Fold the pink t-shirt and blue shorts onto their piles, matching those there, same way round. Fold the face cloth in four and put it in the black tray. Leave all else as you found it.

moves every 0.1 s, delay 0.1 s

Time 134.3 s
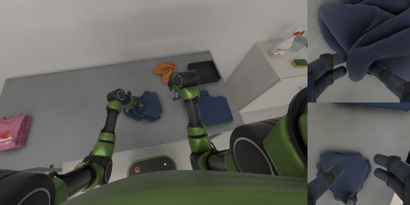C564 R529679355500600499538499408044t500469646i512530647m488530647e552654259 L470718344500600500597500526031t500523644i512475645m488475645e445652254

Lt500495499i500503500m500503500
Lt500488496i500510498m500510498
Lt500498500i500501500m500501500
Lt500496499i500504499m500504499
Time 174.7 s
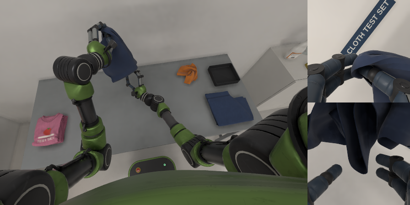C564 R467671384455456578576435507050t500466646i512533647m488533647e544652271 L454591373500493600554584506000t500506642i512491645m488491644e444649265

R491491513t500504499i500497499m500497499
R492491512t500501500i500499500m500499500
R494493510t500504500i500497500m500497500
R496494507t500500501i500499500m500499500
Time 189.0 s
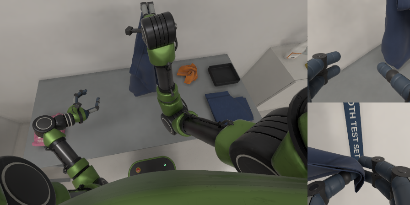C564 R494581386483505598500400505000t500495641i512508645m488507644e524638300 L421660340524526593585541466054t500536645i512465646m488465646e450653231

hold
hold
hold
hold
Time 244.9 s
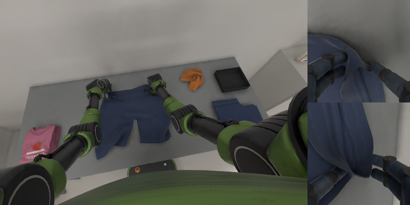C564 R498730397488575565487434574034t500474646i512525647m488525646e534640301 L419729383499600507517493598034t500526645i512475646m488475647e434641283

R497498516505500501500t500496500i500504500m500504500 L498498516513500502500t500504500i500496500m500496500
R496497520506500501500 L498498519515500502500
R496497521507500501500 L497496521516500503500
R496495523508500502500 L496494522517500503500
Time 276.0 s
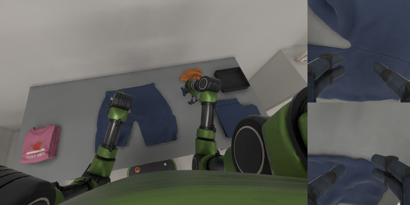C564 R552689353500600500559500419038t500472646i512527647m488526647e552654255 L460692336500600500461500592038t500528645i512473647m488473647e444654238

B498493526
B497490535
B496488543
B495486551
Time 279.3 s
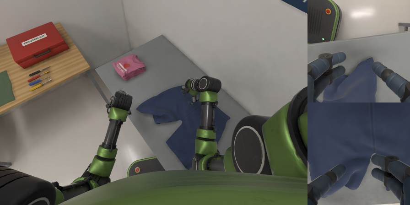C564 R552689353500600500559500419038t500472646i512527647m488526647e552654255 L460692336500600500461500592038t500528645i512473647m488473647e444654238

R500520499e500520500 L500521499e500520500
R500528499e500525500 L500528499e500525500
R500532499e500527499 L500532499e500527499
R500530499e500527499 L500530499e500527500
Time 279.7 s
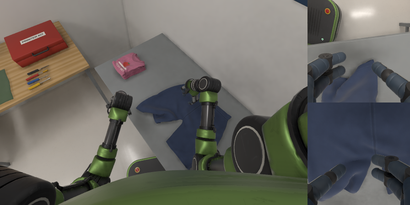C563 R552690353500600500559500419038t500472646i512527647m488526647e552655255 L460693336500600500460500592038t500528645i512473647m488473647e444655238

R500527499e500527500 L499527499e500527500
R499525499e500527501 L499525499e500527500
R499522499e500527501 L499521499e500527501
R499514499e500521502 L500514499e500521502
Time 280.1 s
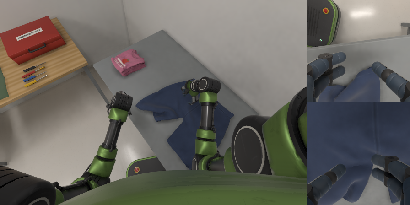C564 R552691353500600500559500419038t500472646i512527647m488526647e552654255 L460694336500600500461500592038t500528645i512473647m488473647e444654238

R500506499
hold
hold
R500500500
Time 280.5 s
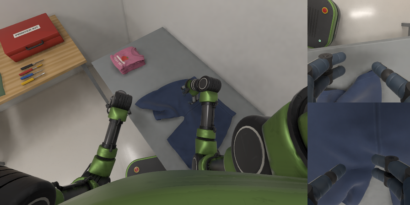C564 R552689353500600500559500419038t500472646i512527647m488526647e552654255 L460692336500600500461500592038t500528645i512473647m488473647e444654238

R502500505 L501501501
R505500513 L503501504500501500500
R509500522 L506501508
R511501530 L508501510500502500500t500499500m500501500
R514503536 L510502513
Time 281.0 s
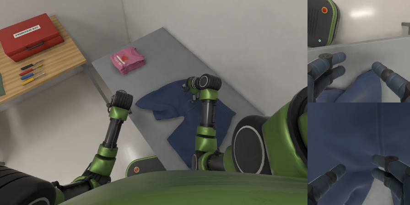C563 R553689357500600500559500419038t500472646i512527647m488526647e553654259 L461692338500600500461500592038t500528645i512473647m488473647e444654240

R515505539i500499500 L511503514500502500500
R516506540 L512505514500502500500
R516507539 L512506514500502500500
R516508538 L512508513500502500500i500501500
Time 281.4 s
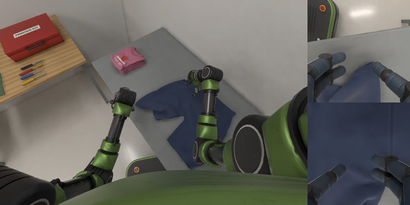C564 R559691371500600500559500419037t500472646i512526647m488526647e555652275 L465694343500600500463500593037t500527645i512473647m488474647e446653246

R515510536t500501500m500499500 L512508513
R515511535 L512510513500502499500i500501500
R515512534 L512510514501502499500
R515513533 L512511513t500496499i500503499m500503499
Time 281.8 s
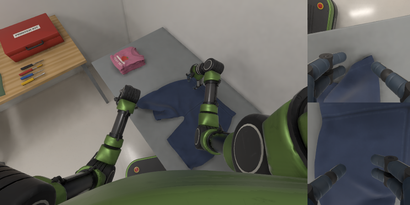C564 R564694383500600500559500419036t500473646i512526647m488526647e558649284 L468696347500600500465500594037t500527645i512474647m488474647e448653250

R515514531t500501500i500499500 L512512513501502500500t500499500i500500501m500501500
R514517530 L512515512t500497500i500502500m500503500
R514520528m500499500 L512519511500502500500t500501500i500499500m500499500
R513523525i500499500 L511521510i500501500m500500501
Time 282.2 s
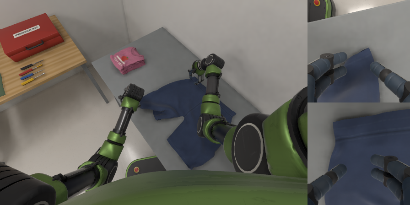C564 R569700394500600500559500419035t500473646i512526647m488526647e561645295 L473701352500600500467500594033t500525645i512475647m488475646e450652254

R512525521 L510523509t500501500m500499500
R509522516 L508520508
R506517511 L506516505
R503509506 L503509502
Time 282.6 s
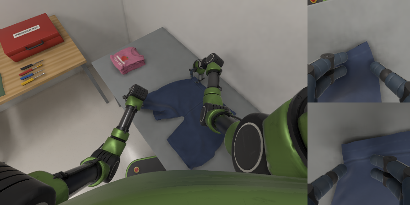C564 R573708402500600500559500419034t500474646i512525647m488525647e564640305 L476709356500600500468500595034t500526645i512475647m488475647e451651258

R501503502
Lm500501500
hold
L499499499500501500500
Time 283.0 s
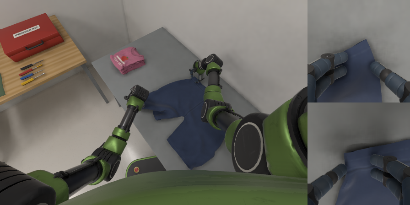C564 R574711404500600500559500419034t500474646i512525647m488525647e564638307 L477711356500600500468500595034t500526645i512475647m488475646e452651259

hold
hold
hold
hold
hold
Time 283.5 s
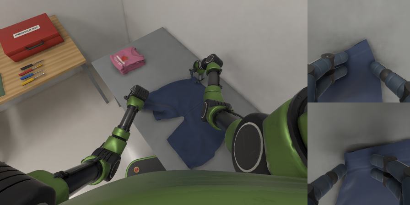C564 R574711404500600500559500419034t500474646i512525647m488525647e564638307 L477711356500600500469500595033t500526645i512475647m488476646e452651259

R498498498 L499499499
hold
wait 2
R498501500 L499501501
R498503501 L498503502
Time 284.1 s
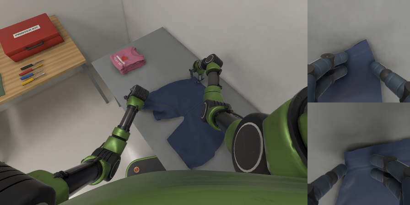C564 R574711404500600500559500419034t500474646i512525647m488525647e564638307 L477711357500600500469500595033t500526645i512475647m488476646e452651259

R497504502 L498505503
R497504503 L498505503
R497504502 L498505503501499500500
R497504502 L498504503
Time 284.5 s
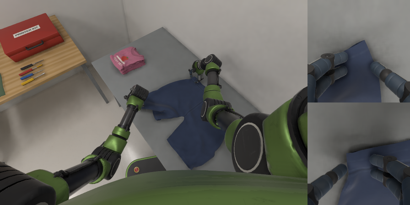C564 R573713405500600500559500419034t500474646i512525647m488525647e564637308 L477713358500600500469500595033t500526645i512475647m488476646e452650260

L498503502
hold
hold
R499499499
hold
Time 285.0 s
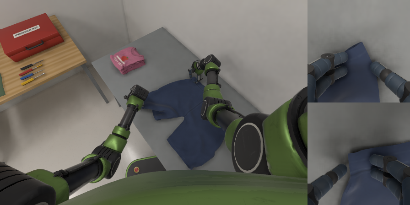C564 R573714406500600500559500419034t500474646i512525647m488525647e564637309 L477714359500600501468499595033t500526645i512475647m488476646e452650261

hold
R499499499 L500500499
R499500499 L500501499
R499501499
R500502499 L499501499
R500502499 L499501499
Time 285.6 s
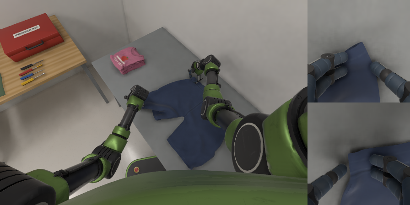C564 R573714406500600500559500419034t500474646i512525647m488525647e564636310 L477714359500600501468499595033t500526645i512475647m488476646e452650261

L499502499
hold
R499501499 Lm500499501
L499501499
R499502499 L499502499
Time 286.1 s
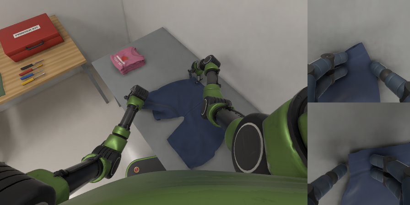C564 R573715406500600500559500419034t500474646i512525647m488525647e564636310 L477715359500600501468499595033t500526645i512475647m488476647e452650261

R500502498t500503499i500498499m500498499 L500502498t500497499i500503499m500502499
R500501497t500508497i500494498m500493498 L500502497t500489497i500509498m500509498
R501501496t500501500i500499500m500499500 L500502496t500480493i500516495m500516495
R501501496t500508498i500494499m500493499 L500502496t500475489i500521493m500521493
R501501496t500517494i500486496m500486496 L500501496t500480491i500518494m500518494
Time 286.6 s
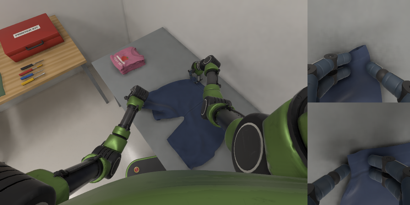C564 R573715405500600500559500419026t500478644i512522645m488522646e564636310 L477715359500600500468500595015t500516642i512483645m488483645e452650261

R501501496t500526488i500480493m500479493 L501501496t500490497m500511497
R501501496t500521490i500482494m500481493 L501501496i500506499
R502500496t500513494i500487496m500487495 L501502496t500497501i500504500m500507498
R502500496m500488496 L500502495t500495499i500505499m500508497
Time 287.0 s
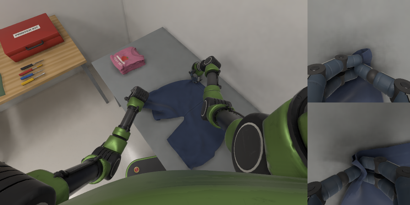C564 R574716404500600500559500419000t500494639i512509642m488508642e565637308 L477716357500600501468499595000t500503638i512496642m488493643e452651260

R502501496t500513494i500488496 L500502495t500495499m500508498
R501501496t500514493m500488495 L500502494t500491496i500509496m500511496
R501501496t500515493i500488495m500488495 L500503495
Rt500516492m500488495 L500503495t500487494i500511495m500514494
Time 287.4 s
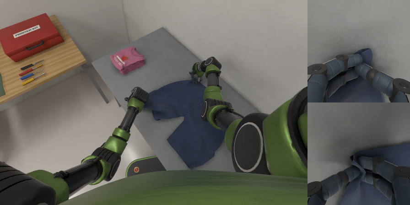C564 R575716404500600500559500419000t500493640i512507642m488507642e565638308 L478716357500600501468499595000t500503639i512497642m488494643e452651259

R500502497i500488495 Lt500486493i500511495m500514493
R500502498 Lm500515493
Rm500487495 L500502498t500486492i500512494
hold
Lm500515493
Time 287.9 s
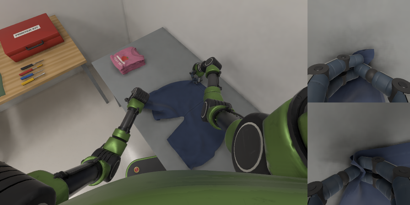C564 R575716404500600500559500419000t500493641i512507643m488506643e565638308 L478716356500600501468499595000t500502639i512498643m488495644e452651259

Rt500517492i500487495
Rt500517491
Rm500487494
Rt500518491i500486494
hold
Rm500486494
Rt500518490
hold
L500500499
L500498499
L500495499499500500500
L500492498t500486492i500512494m500515492
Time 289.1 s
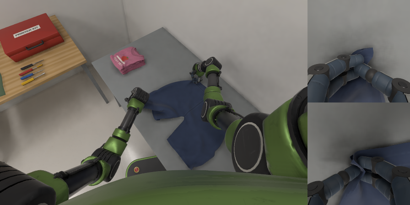C564 R575716404500600500559500419000t500494641i512507643m488506644e565638308 L478715356500600501468499595000t500502639i512498643m488495644e452651259

L501489499
L501487499500501500500t500486493m500514493
L501487499
L500488499i500513493
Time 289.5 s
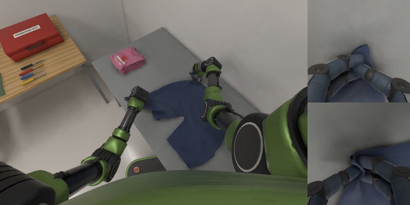C564 R575716403500600500559500419000t500494641i512507643m488506644e565638308 L478711356500600500469500595000t500500640i512498643m488497644e452651258

L500490499499500500500t500486492i500514493m500515493
L500492499
Lm500515492
Lt500485491
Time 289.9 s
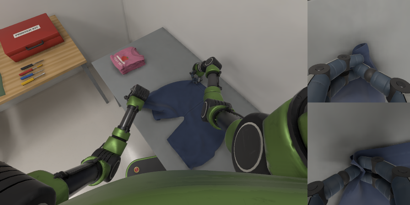C564 R575716403500600500559500419000t500494641i512507643m488506644e565638308 L478709356500600499469501595000t500501640i512499643m488498644e452651259

Li500514492m500515492
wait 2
R500498497 L500495499502500501500
R501492497 L501491498503501501500
R501484496501501501500 L502485497505501502500
